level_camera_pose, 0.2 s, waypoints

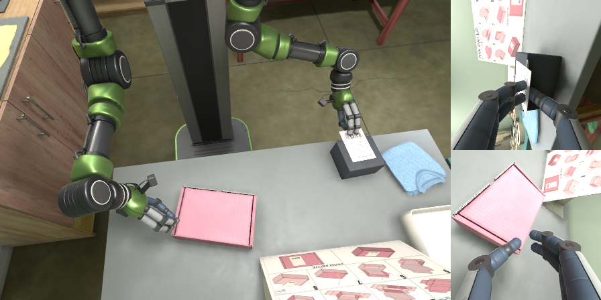R -180 680 145, 66 71 -25, 35 -58 -74, 14, tips 0 -16 146, 12 14 147, -12 15 147. L 384 741 442, 17 29 -94, -5 96 29, 0, tips 0 8 145, 12 -6 147, -12 -6 147. Base. Camera 819, -4 89 46, 100 5 0
R455670286566571475535442426014t500500500i500500500m500500500 L596685360517529406495596529000t500500500i500500500m500500500 B500500500

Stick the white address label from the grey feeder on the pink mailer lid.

Rm500499500 L596682363517529406495596529000t500493497i500507497m500507497
